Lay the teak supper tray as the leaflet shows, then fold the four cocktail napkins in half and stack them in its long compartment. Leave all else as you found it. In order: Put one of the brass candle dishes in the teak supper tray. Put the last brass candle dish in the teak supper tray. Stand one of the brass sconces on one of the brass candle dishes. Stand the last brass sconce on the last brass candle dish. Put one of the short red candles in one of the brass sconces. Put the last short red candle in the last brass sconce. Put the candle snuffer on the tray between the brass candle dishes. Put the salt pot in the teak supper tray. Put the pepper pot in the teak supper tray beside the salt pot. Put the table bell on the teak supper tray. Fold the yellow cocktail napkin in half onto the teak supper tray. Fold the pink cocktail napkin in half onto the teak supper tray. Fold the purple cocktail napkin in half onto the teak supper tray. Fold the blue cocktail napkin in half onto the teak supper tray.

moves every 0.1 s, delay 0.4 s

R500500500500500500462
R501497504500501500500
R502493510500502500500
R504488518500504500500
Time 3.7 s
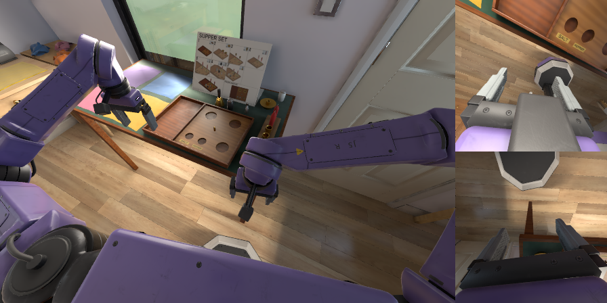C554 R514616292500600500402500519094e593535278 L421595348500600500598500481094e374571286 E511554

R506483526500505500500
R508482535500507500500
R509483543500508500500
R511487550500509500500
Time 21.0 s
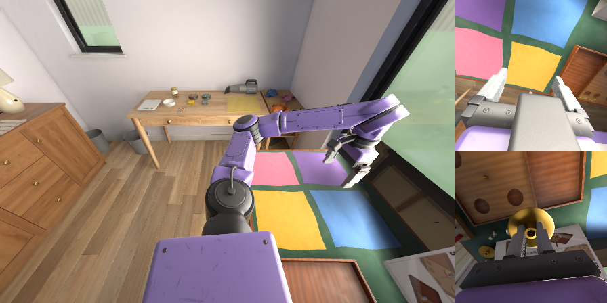C542 R599613238500600500507500600022e569541161 L588599334500600500507500400094e515575363 E586542

hold
B500500500 E498500
E485502
E461507
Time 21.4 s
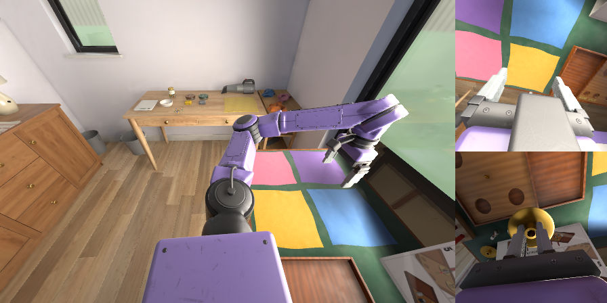C542 R599613238500600500507500600022e570541161 L588599334500600500507500400094e515575363 E586542

E430512
E398518
E370522
E349526
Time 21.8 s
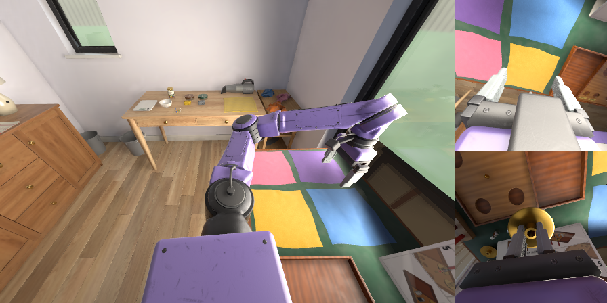C542 R599613239500600500506500600022e570541162 L586599336500600500508500400094e513575364 E585542

E335528
E329529
E332529
E343527
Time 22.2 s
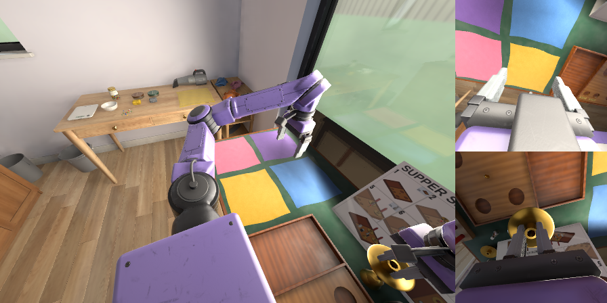C545 R590611275500600500471500596022e589540192 L545598360500600500542500409094e467574362 E565546

E363523
E389519
E421513
hold
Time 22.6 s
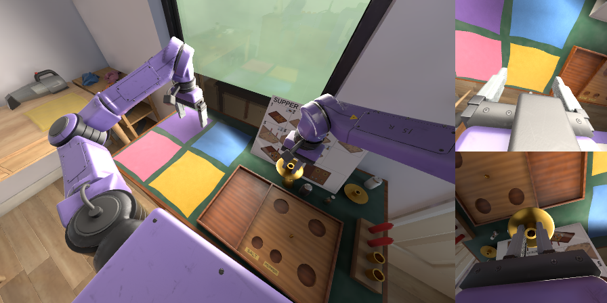C552 R542609325500600500417500555022e594538261 L452596363500600500590500457094e391572314 E526552

hold
hold
hold
hold
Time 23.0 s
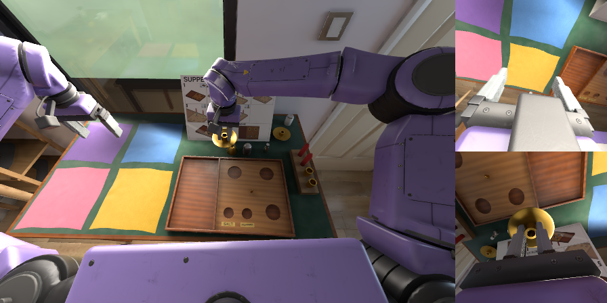C557 R491608337500600500400500507022e567536306 L394595326500600500600500507094e365570253 E496557

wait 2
R503505496
R507511492500499500500
R512519488500498500500
R516525484500497500500
R519531481500496500500
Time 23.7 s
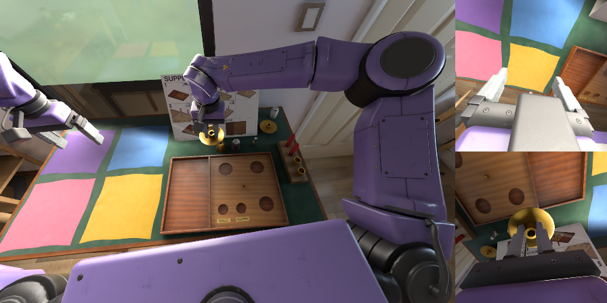C558 R483608336500600500400500500022e562536311 L388594318500600500599500514094e364570244 E492558

R522536478500496500500
R522541478500496499500
R521544479500496500500
R516546484
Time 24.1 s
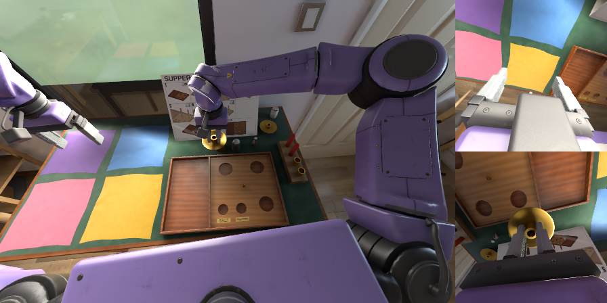C558 R486612333500600500400500499022e565538312 L388594318500600500599500514094e364570244 E492558

R510546489
R506543494
R502538497
R501531499
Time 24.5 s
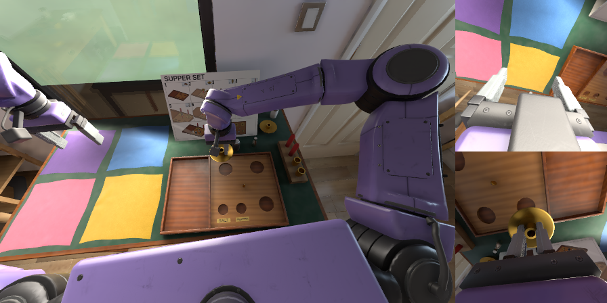C558 R492624327500600500400500494022e570541313 L388594318500600500599500514094e364570244 E492558

R500523500
R501515500
hold
hold
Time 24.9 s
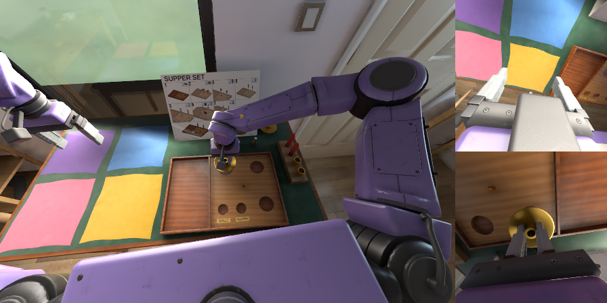C558 R495638324500600500400500493022e570547315 L388594318500600500599500514094e364570244 E492558

hold
hold
R500503500
R500507500
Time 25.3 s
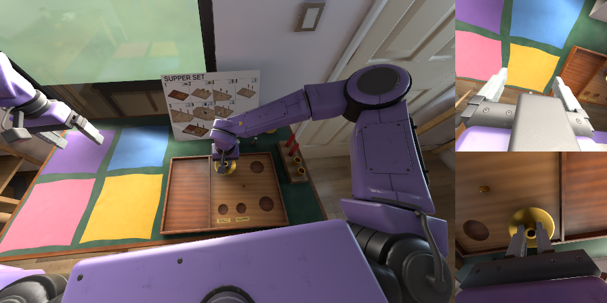C558 R495644324500600500400500493022e569551317 L388594318500600500599500514094e364570244 E492558

R500511500
R500512500
R500513500
R500512500
R500509500
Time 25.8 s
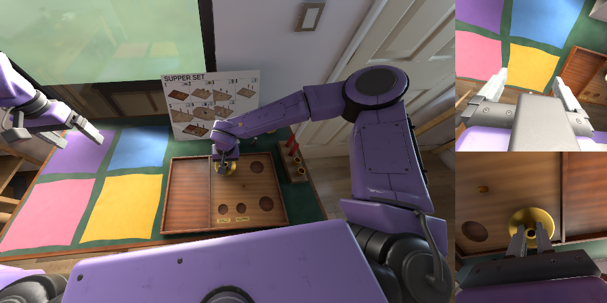C558 R495646324500600500400500493022e569551317 L388594318500600500599500514094e364570244 E492558

hold
hold
hold
hold
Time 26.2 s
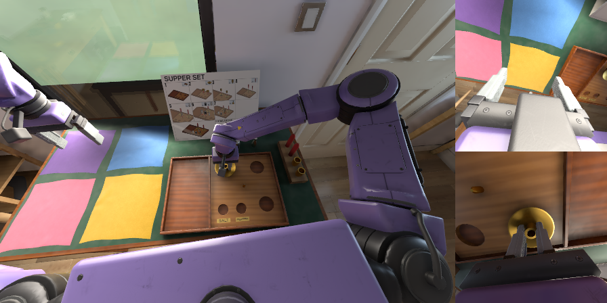C558 R495650324500600500400500493022e568553318 L388594318500600500599500514094e364570244 E492558

R500501500500500500517
hold
R500500500
hold
hold
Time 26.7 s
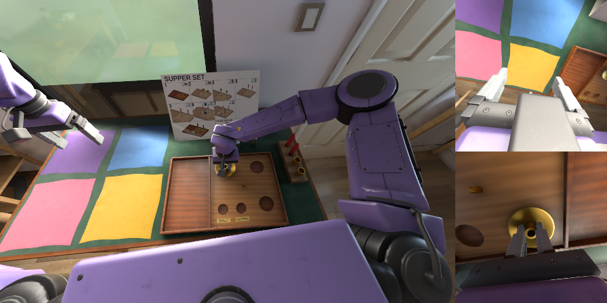C558 R495650325500600500400500493022e568554318 L388594318500600500599500514094e364570244 E492558

hold
hold
R500491500
R501482500
R501470500
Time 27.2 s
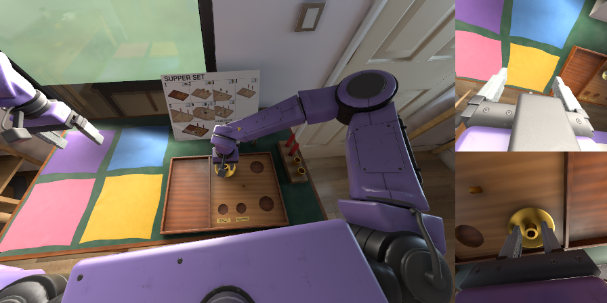C558 R495650324500600500400500493039e568554318 L388594318500600500599500514094e364570244 E492558

R503462501
R511459508
R522461516500502499500
R534470525500503499500
R543480531499504500500
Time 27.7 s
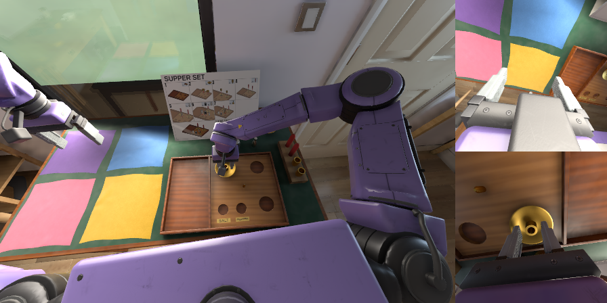C558 R495646325500600500400500493039e569551317 L388594318500600500599500514094e364570244 E492558

R548488535499505500500
R550491536499505500500
R551492537500505499500
R551492537500505499500
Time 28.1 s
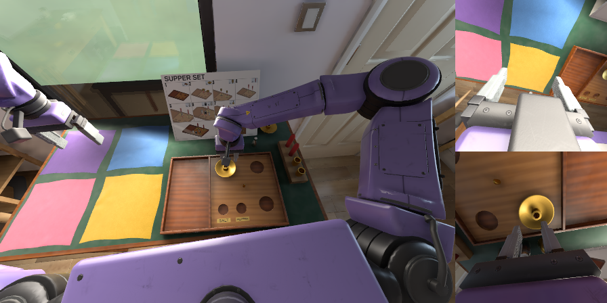C558 R500634328500600501400500494039e576545314 L388594318500600500599500514094e364570244 E492558

R551492537500505499500
R551493538500505500500
R549494539500504500500
R547497542500504500500
